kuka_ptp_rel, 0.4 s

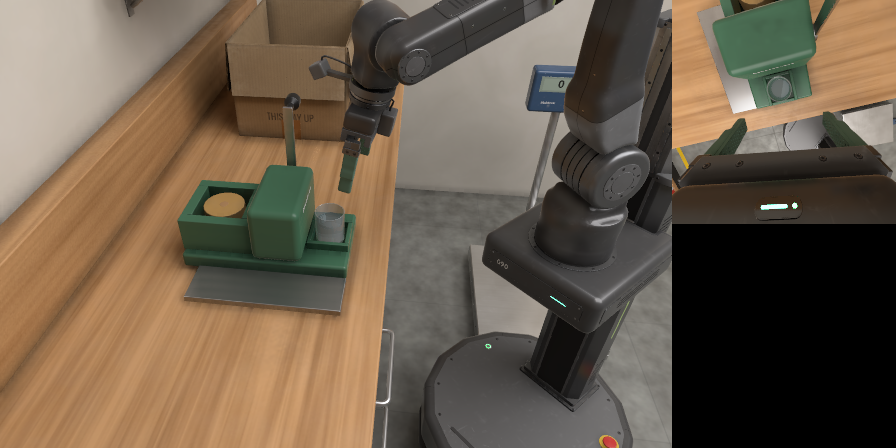R joints 19 17 95 -7 61 37, 434 -223 194, 10 -14 -98, -81 -59 0, 110. Torso joints 479. Camera 908 359 662, -47 -63 -62, -80 60 -1

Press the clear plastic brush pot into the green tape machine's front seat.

END
